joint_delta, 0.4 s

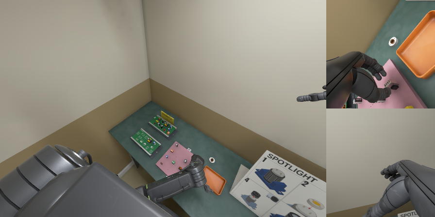R joints 142 62 -113 134 -110 68 -45, 480 -163 582, 46 58 -68, 77 -64 -1, 81, tips 13 -10 103, 18 89 104, 3 90 105, -11 90 102, -24 88 86. L joints -2 0 -42 96 -30 -68 30, 405 -1 60, 5 21 -98, -98 21 0, 22, tips 12 -22 104, 20 -57 105, 6 -57 105, -8 -34 56, -18 -33 50. Torso joints 906. Base. Camera 122 38 757, 60 34 -72, 49 -87 0

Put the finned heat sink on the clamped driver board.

L504497503482497510508501t500500500i500500500r500500500l500500499 B500500500
